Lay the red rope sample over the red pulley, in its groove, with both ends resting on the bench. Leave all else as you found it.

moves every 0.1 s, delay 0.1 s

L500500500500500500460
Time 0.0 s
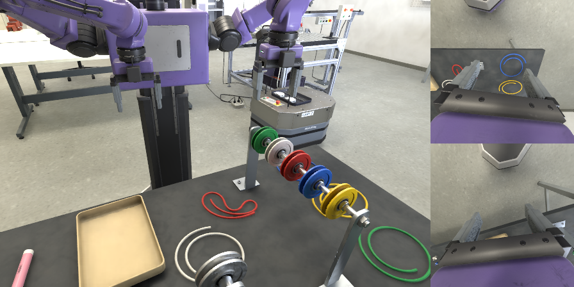C532 R452575412500600500597500524094e370500414 L544565411500600500597500524094e576502488

L497499497500498500460
L492498492500494500460
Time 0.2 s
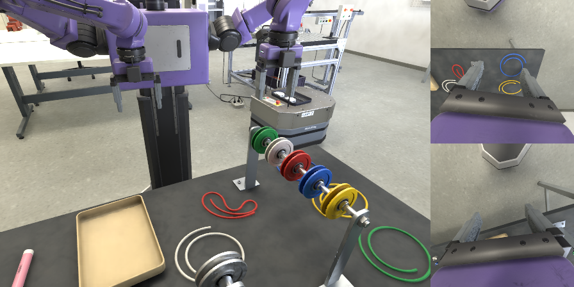C532 R452575412500600500597500524094e370500414 L544565411500600500597500524064e576502488

L484496484500488500466
L476495476500482500500
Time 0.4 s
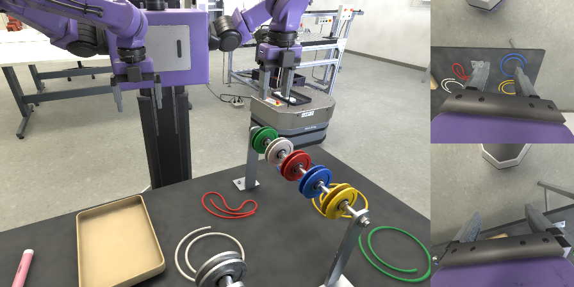C532 R452575412500600500597500524094e370500414 L543565410500600500596500526054e575501487

L468493467500477500500
L460491460500472500500e462476458
